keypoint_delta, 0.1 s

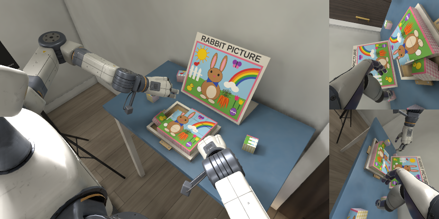R 106 611 333, 39 90 18, -41 0 91, 54, tips 15 12 125, 24 81 125, 6 81 125, -10 40 66, -21 39 60. L -54 601 646, 17 76 63, -97 1 25, 53, tips 15 -13 124, 24 -81 125, 6 -81 126, -10 -40 66, -21 -39 59. Base. Camera 1588, -7 73 68, 100 10 0

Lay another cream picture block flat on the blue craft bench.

R527509457513494526493494515t500500500i500500500m500500500r500500500l500500500 L471518444562467531553467487t500500500i500500500m500500500r500500500l500500500
